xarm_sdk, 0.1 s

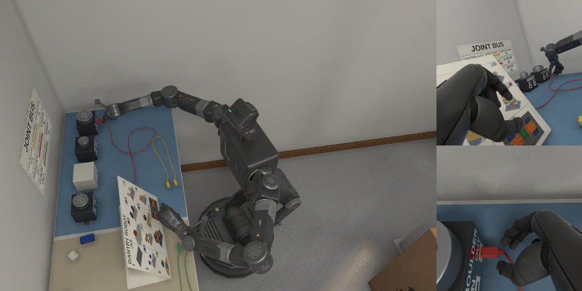R 556 -682 40, 55 -15 -82, -53 -82 -20, 24, tips 15 27 124, 24 66 126, 7 68 125, -10 40 64, -22 40 57. L 442 62 153, 3 -79 -62, -46 54 -71, 18, tips 15 -24 124, 15 -70 125, 6 -43 74, -10 -40 66, -21 -39 60. Base. Camera 607 847 1652, -28 -54 -79, -90 43 3
right.set_servo_cartesian([556.0, -682.3, 40.4, -166.2, -32.0, -40.3])
right.set_gripper_position(215)
right.move_thumb(15.0, 27.4, 124.0)
right.move_index(24.1, 65.6, 125.7)
right.move_middle(6.5, 67.7, 124.7)
right.move_ring(-9.8, 40.4, 64.4)
right.move_little(-21.6, 39.5, 56.6)
left.set_servo_cartesian([441.5, 62.3, 152.8, -131.2, -20.0, -161.2])
left.set_gripper_position(158)
left.move_thumb(15.4, -23.7, 124.4)
left.move_index(14.7, -70.1, 125.2)
left.move_middle(6.2, -43.0, 74.0)
left.move_ring(-9.9, -40.2, 65.8)
left.move_little(-21.5, -39.2, 59.8)
base.move(0.0, 0.0, 0.0)

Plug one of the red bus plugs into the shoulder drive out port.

right.set_servo_cartesian([535.8, -677.8, 65.5, -166.1, -32.1, -40.3])
right.set_gripper_position(297)
right.move_thumb(15.0, 23.4, 124.0)
right.move_index(23.1, 70.6, 124.7)
right.move_middle(6.5, 70.9, 125.4)
right.move_ring(-9.8, 40.4, 66.4)
right.move_little(-21.2, 39.7, 58.2)
left.set_servo_cartesian([440.9, 62.2, 153.2, -131.2, -19.9, -161.2])
left.move_thumb(15.8, -24.1, 124.4)
left.move_index(15.1, -69.4, 125.1)
left.move_middle(6.1, -43.2, 74.3)
left.move_ring(-9.9, -40.2, 65.7)
left.move_little(-21.3, -39.3, 59.9)
base.move(-0.1, 0.0, 0.0)
